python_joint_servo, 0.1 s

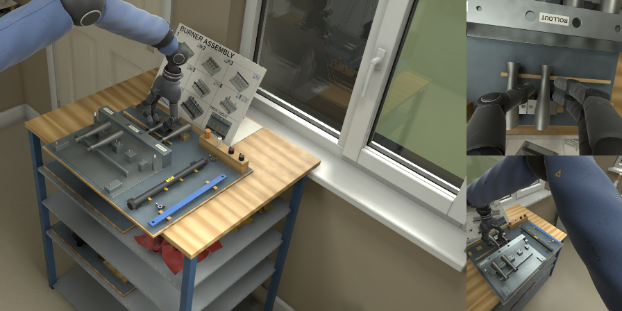R joints -32 125 -21 75 -42 52 53, 554 -922 956, -8 19 -98, 72 69 7, 34, tips 0 -29 177, 15 28 178, -15 28 178. Torso joints 669. Base. Camera -1074 -880 2131, 77 -15 -62, -10 -99 12
arm.servo_j([-0.562, 2.185, -0.361, 1.311, -0.731, 0.915, 0.926])
arm.gripper.move(0.034)
arm.move_thumb(0.000, -0.029, 0.177)
arm.move_index(0.015, 0.028, 0.178)
arm.move_middle(-0.015, 0.028, 0.178)
torso.move(0.669)
base.move(0.000, 0.000, 0.000)

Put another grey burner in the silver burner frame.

arm.servo_j([-0.570, 2.170, -0.350, 1.316, -0.723, 0.891, 0.931])
arm.gripper.move(0.026)
arm.move_thumb(0.000, -0.026, 0.177)
arm.move_index(0.015, 0.025, 0.178)
arm.move_middle(-0.015, 0.025, 0.178)
